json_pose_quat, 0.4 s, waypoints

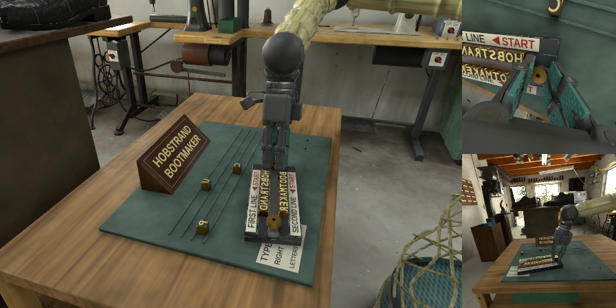R 643 106 57, -3 29 -96, -11 -95 -29, 24. Base. Camera 585 728 432, 22 -84 -50, -97 -25 0
{"arm": {"position": [0.643, 0.106, 0.057], "rotation": [0.147, -0.988, 0.050, 0.022], "gripper": 0.024}, "base": [0.000, 0.000, 0.000]}

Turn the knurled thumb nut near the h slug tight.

{"arm": {"position": [0.643, 0.104, 0.058], "rotation": [0.121, -0.878, 0.455, 0.084], "gripper": 0.014}}
